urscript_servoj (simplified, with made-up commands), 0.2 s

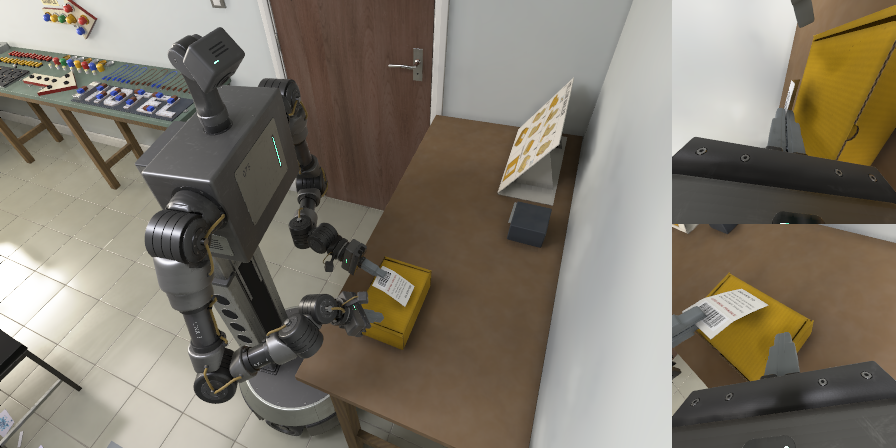R joints 0 22 -22 126 -50 -58 52, 423 -112 916, 57 44 -70, 61 -80 0, 0. L joints 0 14 -76 113 63 -22 -95, 400 22 925, 93 -26 -26, -26 5 -97, 0. Torso joints 854. Base. Camera 622 -677 1944, -30 62 -73, 94 30 -13
right: servoj([0.0029, 0.3889, -0.3854, 2.2069, -0.8706, -1.0127, 0.8989])
right: rq_move(255)
left: servoj([0.0018, 0.2472, -1.3295, 1.9673, 1.1005, -0.3909, -1.6598])
left: rq_move(255)
set_torso([0.854])
set_base([0.000, 0.000, 0.0000])

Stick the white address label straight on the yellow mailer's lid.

right: servoj([0.0031, 0.3874, -0.3863, 2.2069, -0.8703, -1.0145, 0.8978])
left: servoj([-0.0040, 0.1995, -1.3332, 1.9238, 1.1017, -0.3787, -1.6688])
left: rq_move(254)
